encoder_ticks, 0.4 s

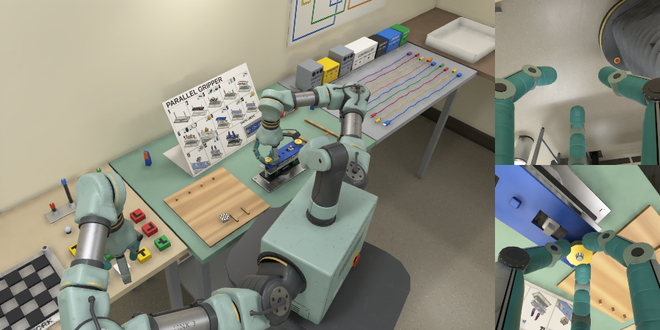R joints 110 74 -102 125 -119 113 108, 367 -363 119, 0 0 -100, 6 100 0, 20, tips 0 -16 146, 20 3 146, -11 14 145. L joints 140 61 -108 115 -105 131 -83, 354 321 298, 0 0 -100, 0 -100 0, 50, tips 0 33 147, 29 -16 147, -29 -17 146. Torso joints 278. Base. Camera -174 647 1130, 39 -63 -67, -84 -55 3
3297,2884,885,3470,696,3334,3273,20,0,-16,146,20,3,146,-11,14,145,3643,2744,824,3361,852,3544,1101,50,0,33,147,29,-16,147,-29,-17,146,278,0,0,2048

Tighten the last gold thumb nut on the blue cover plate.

3282,2884,904,3470,689,3346,3421,6,0,6,133,-19,-1,123,10,-14,124,3644,2745,824,3361,852,3544,1100,51,0,33,147,29,-16,147,-29,-17,146,278,0,0,2048
